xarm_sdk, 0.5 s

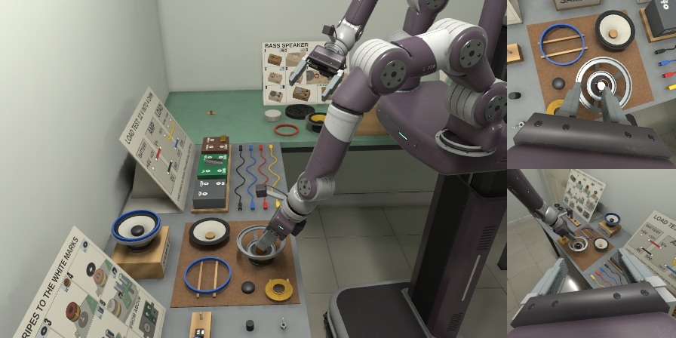R 369 -86 380, 65 54 -54, 73 -64 23, 94. L 533 196 101, 45 -27 -85, -50 -86 1, 39. Base. Camera 648 960 788, -10 -84 -53, -99 13 -2
right.set_servo_cartesian([368.6, -86.2, 379.7, 156.6, -53.9, 67.8])
right.set_gripper_position(850)
left.set_servo_cartesian([532.5, 196.4, 100.8, 179.5, -31.6, -30.0])
left.set_gripper_position(356)
base.move(0.0, 0.0, 0.0)

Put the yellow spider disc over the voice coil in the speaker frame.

right.set_servo_cartesian([369.0, -85.0, 379.7, 156.5, -53.9, 67.9])
left.set_servo_cartesian([514.1, 275.0, 59.4, 179.7, -34.6, -21.1])
left.set_gripper_position(578)
